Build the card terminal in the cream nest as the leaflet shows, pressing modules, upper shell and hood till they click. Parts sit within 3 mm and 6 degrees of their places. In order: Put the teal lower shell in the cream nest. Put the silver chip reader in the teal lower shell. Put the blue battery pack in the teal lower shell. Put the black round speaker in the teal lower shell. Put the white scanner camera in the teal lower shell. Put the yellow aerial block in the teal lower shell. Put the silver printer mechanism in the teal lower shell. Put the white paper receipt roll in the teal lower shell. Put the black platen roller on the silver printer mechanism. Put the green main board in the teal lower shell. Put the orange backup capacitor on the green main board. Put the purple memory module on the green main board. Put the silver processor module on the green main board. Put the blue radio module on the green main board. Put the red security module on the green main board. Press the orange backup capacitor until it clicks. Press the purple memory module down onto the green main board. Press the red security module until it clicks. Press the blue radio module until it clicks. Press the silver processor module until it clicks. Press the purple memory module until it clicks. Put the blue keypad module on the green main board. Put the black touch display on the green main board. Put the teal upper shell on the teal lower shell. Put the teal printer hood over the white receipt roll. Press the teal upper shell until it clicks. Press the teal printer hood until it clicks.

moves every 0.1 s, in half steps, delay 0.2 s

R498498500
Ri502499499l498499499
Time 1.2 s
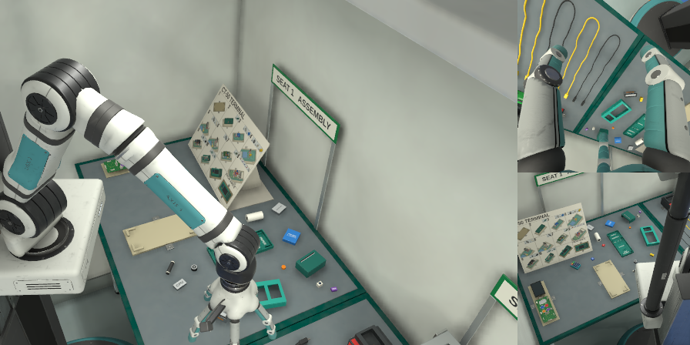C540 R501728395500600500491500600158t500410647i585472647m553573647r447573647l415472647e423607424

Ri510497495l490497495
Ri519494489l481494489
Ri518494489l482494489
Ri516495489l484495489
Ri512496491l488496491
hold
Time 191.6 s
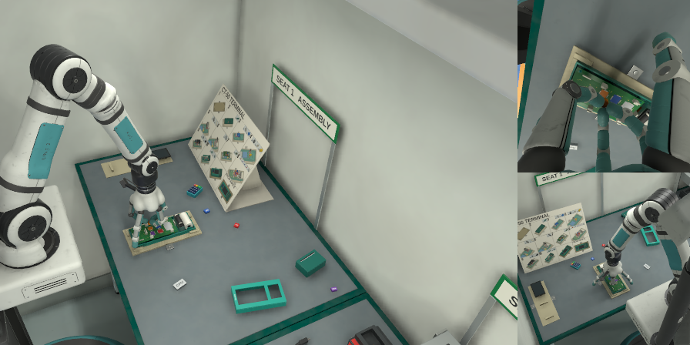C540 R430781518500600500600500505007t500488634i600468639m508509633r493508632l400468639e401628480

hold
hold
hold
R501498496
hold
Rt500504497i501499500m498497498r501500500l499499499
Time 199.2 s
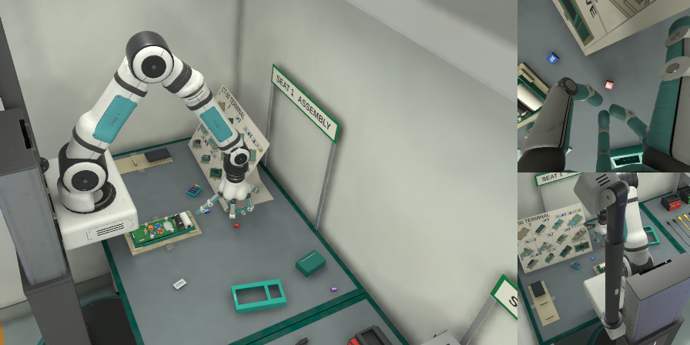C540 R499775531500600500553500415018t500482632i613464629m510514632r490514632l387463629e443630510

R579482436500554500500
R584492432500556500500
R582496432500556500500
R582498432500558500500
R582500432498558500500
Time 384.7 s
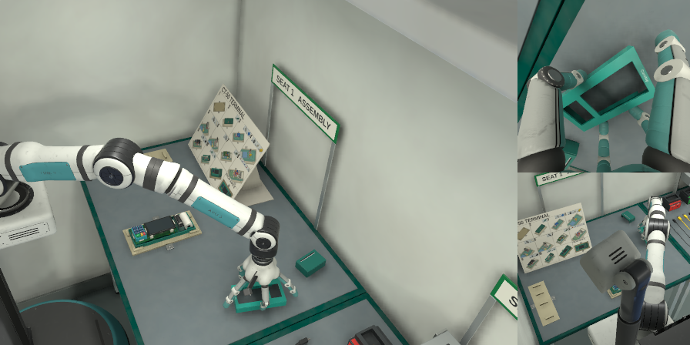C540 R520785460500600500476500597088t500447647i602467638m531542647r470542647l398467637e426682473

R445466535500550500500
R434476542500562500500
R431484545500566500500
R431488545500566502500
R430490543500566502500
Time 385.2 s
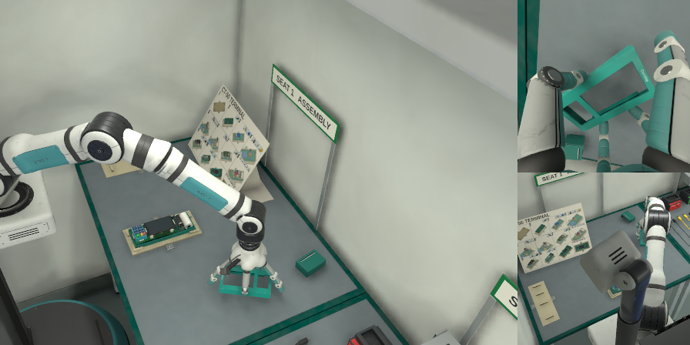C540 R509778467501600500513500599088t500447647i601467638m531542647r470542647l398467638e420664476

R432490543500566500500
R432490543500566500500
R430490545502566502500
R431490545502566502500r501496499
R432490543500566500500
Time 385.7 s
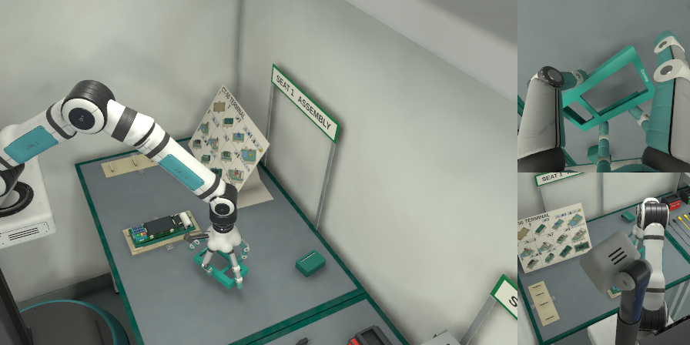C540 R490775479501600500569500572088t500447647i601467638m531542647r470542647l398467638e410648482

R432490543500566500500
R432490543502566502500
R432490543502568502500
R432490543500568500500
R432490543500566500500
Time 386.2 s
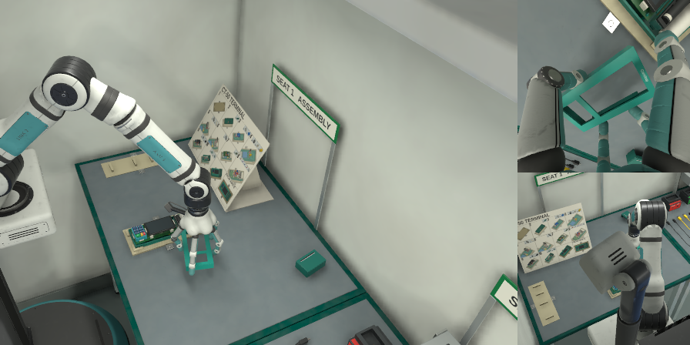C540 R471773492500600500599500517088t500447647i601467638m531542647r470542646l398467638e400637488

R432492543502566500500
R432492541502566500500
R432490541502566502500m500497500
R434492542500564502500
R436496540500562500500
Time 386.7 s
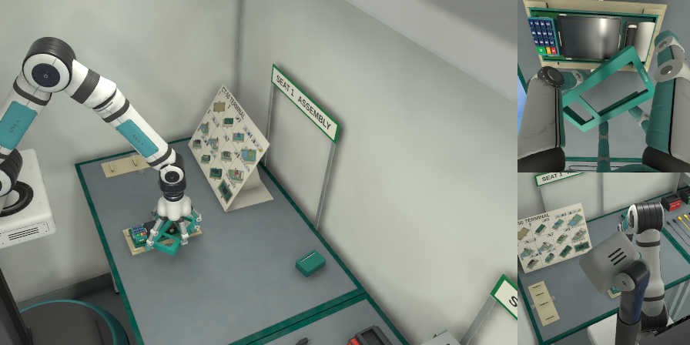C540 R452771504501600500589499455088t500447647i601467638m531542647r470542646l398467638e389629493

R445500535502554500500
R456504527502544500500
R472508516500528500500
R485510508500516500500
R492508501
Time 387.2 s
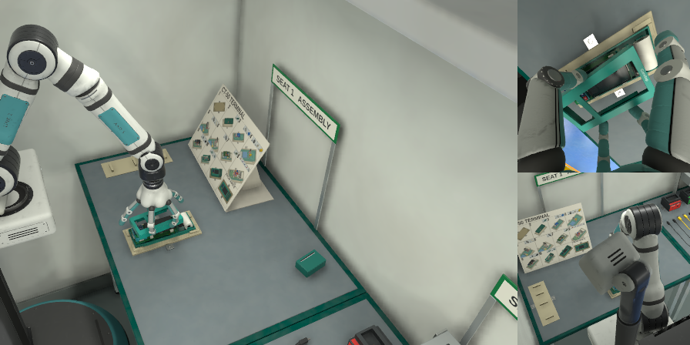C540 R436771514500600500553500415088t500447646i601467638m531542647r470542646l398467638e380625497

hold
R498498498502500500500
hold
hold
hold
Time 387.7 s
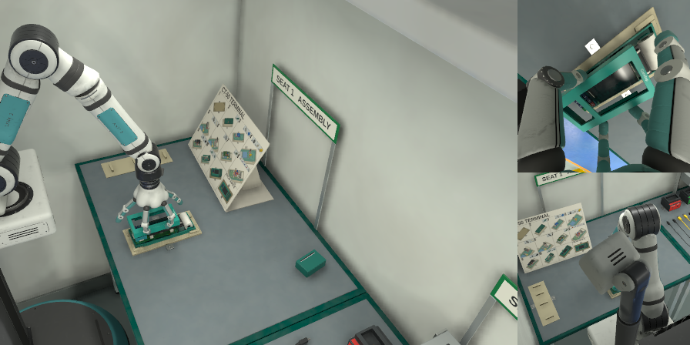C540 R434773515500600500547500412088t500447646i601467638m531542647r470542646l398467638e381625498

hold
R501500496
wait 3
R498500498
R496502497498500500500
R496502497
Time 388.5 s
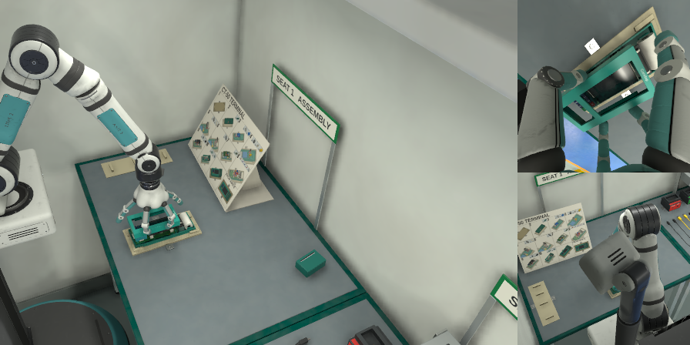C540 R434773515500600501547500412088t500447646i601467638m531542647r470542646l398467638e381625497

R496502499
R498502498
R498504498
R498506498
R498510498
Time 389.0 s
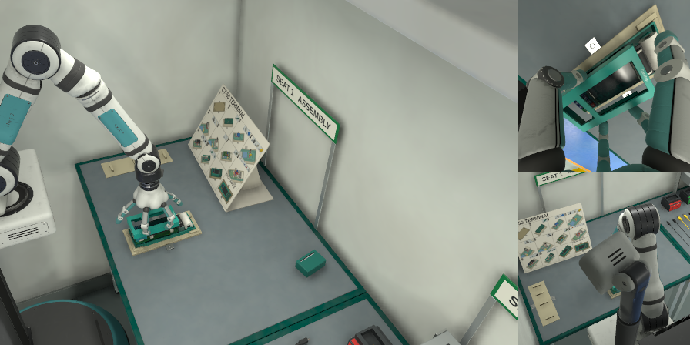C540 R434774515500600500547499412088t500447646i601467638m531542647r470542646l398467638e382626498

R498514498
R500514498
R500512498
R498512498
R498514498
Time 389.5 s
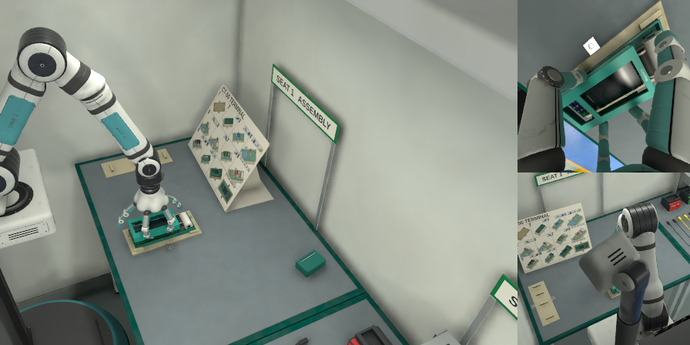C540 R434778515500600500547500412088t500447646i601467638m531542647r470542646l398467638e384627499

R498512498
R498510498
R498506498
hold
hold
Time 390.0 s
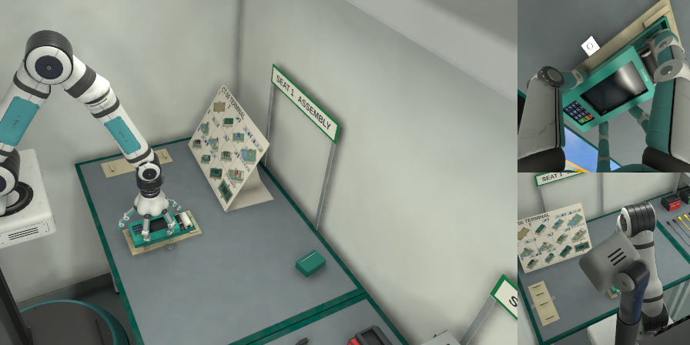C540 R434782515500600500547500412088t500447646i601467638m531542647r470541646l398467638e387629500

Rt500503500r500498500
Rt500501500m500499500r500499500
Rt500499500m500501500r500501500
Rm501501500
Rt500499500m501501500r499501500
Rt500499500m501501500r499501500
Rt500497500m502503500r498503500
Rr498502500
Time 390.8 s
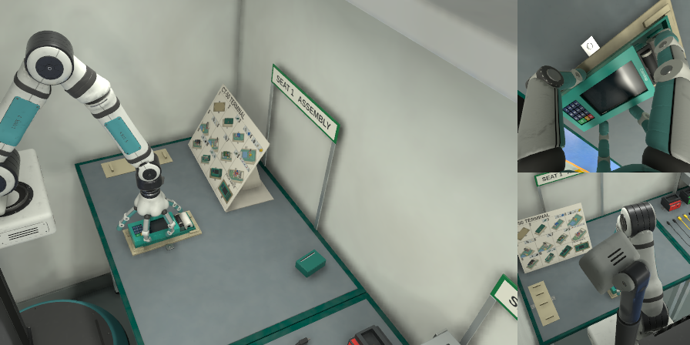C540 R434782515500600500547500412091t500445647i601467638m532543647r469543646l398467638e388630500

Rt500499500i505498496r498503500l495498496
Ri508498495l493498495
Ri509497493r499501500l491497493
Ri506498495l493498495
Ri503499497
R498490500l498500498
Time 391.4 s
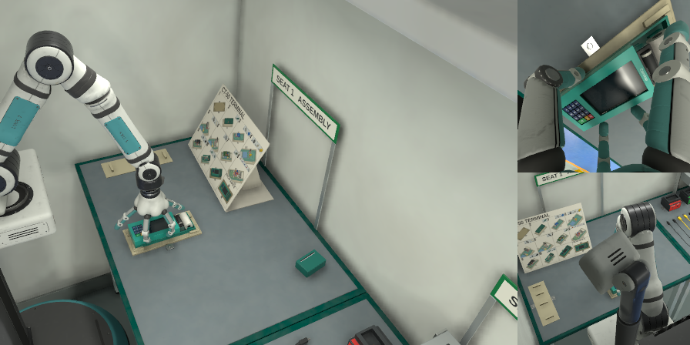C540 R434782515500600500547500412097t500443647i610464632m533545647r467546646l391464632e388630500

R500480498
R508470497500496500500l499500499
R519466494500490500500i504499496
R534472490500484500500
R544484488500478500500
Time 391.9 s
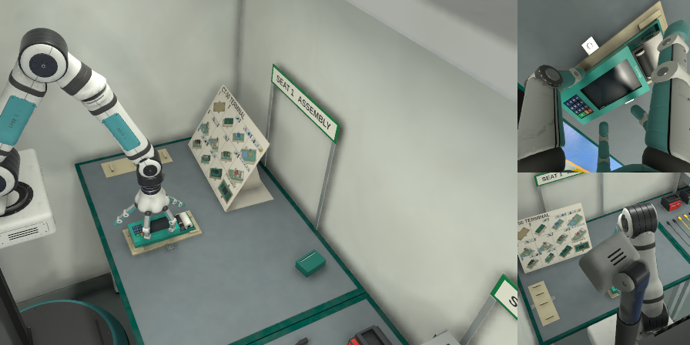C540 R436777515500600500549499413097t500443647i610464632m533545647r467546646l387464629e385628499

R544494490500478500500
R536498491500484500500
R523498493500488500500
R513498496500492500500
R506498497
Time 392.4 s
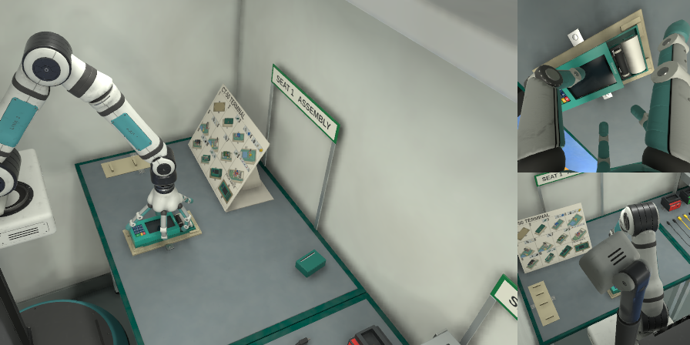C540 R446774512500600500563500422097t500443647i610465632m534545647r467546646l387463629e387629497

R502498498
R500498500500500498500
hold
hold
hold
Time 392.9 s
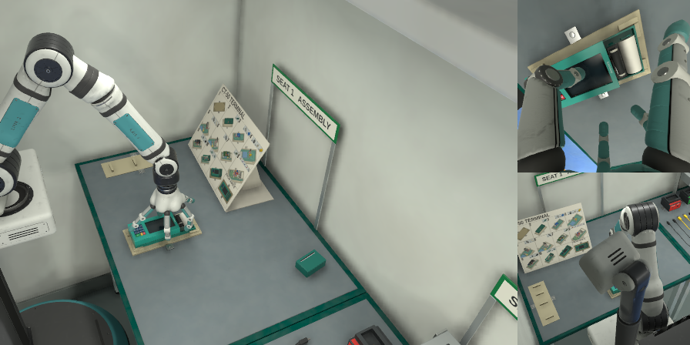C540 R448774512501600500565499424097t500443647i610465632m534545647r467546646l387463629e388630497

B506495500
B516485501
B527475501
B536467501
R504502497 B541463501
B542462502
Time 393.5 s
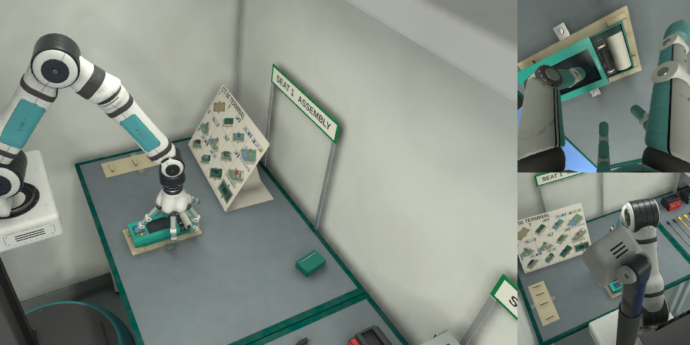C540 R455774510501600499565499424097t500443647i610465632m534545647r467546646l387463629e397630495

B540464502
B534469502
B525477501
B515487500
hold
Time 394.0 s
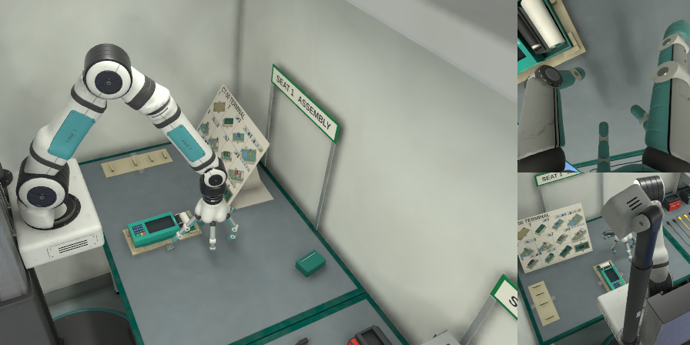C540 R485774504500600500566499425097t500443647i610465632m534545647r467546646l387463629e425629488

hold
hold
hold
hold
hold
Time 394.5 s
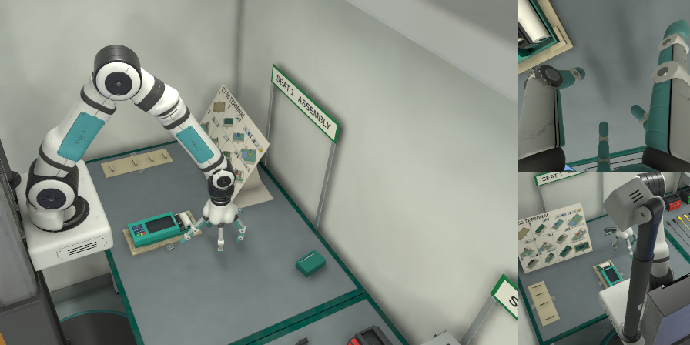C540 R488774503501600500566499425097t500443647i610465632m534545647r467546646l387463629e429629487

hold
hold
R509498495500494500500t500499500m500501500r499501500
R523500493500488500500
R544500490500480500500
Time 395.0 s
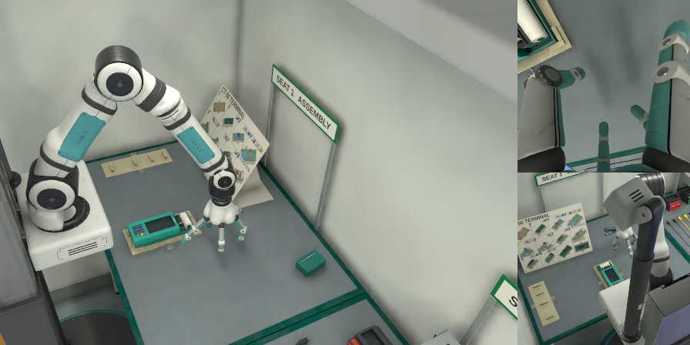C540 R489774503501600500566499425097t500443647i610465632m534545647r467546646l387463629e430630487

R558500485500472500500
R567498483500468500500
R573498483500466500500
R575498484500464500500
R575500484500464500500
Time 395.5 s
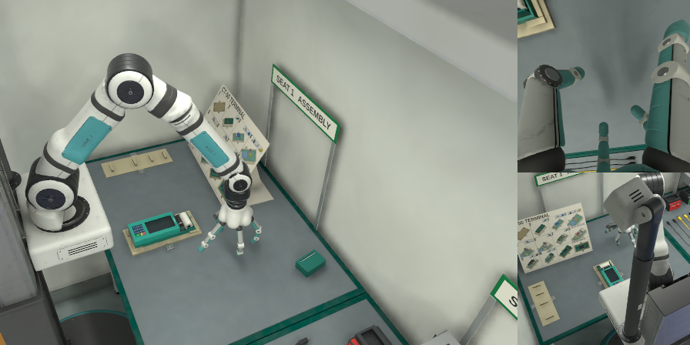C540 R502774500500600500580499440098t500442647i610465632m533546647r466546646l387464629e437634486

R575500482500464498500
R573498483500464498500
R573498483500464500500
R575498484500464500500
R575500484500464498500
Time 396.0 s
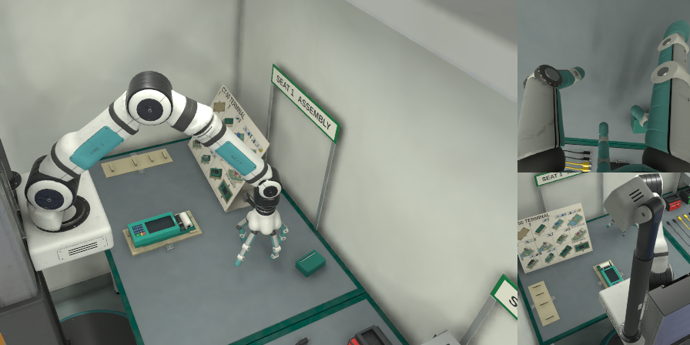C540 R523774496500600500596500471098t500442647i610465632m533546647r466546646l387464629e447644484

R575500482500464498500
R573498483500464500500
R573498483500466500500
R573500483500466498500
R571502485500466498500
